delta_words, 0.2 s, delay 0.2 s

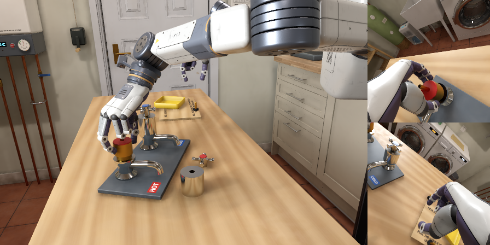R 27 196 961, 0 100 0, -99 0 -13, 25, tips 15 19 124, 15 75 126, 7 44 74, -10 40 66, -21 40 59. L -154 271 604, 0 100 0, 68 0 74, 46, tips 14 -16 125, 24 -76 126, 6 -77 126, -10 -42 58, -22 -41 52. Base. Camera 368, -1 35 94, 100 4 0

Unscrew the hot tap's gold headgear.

R right 0t500500500i500500500m500500500r500500500l500500499 L away 1 cw 53 close 1t501499500i500500500m500500500r500502506l501501507 B500500500
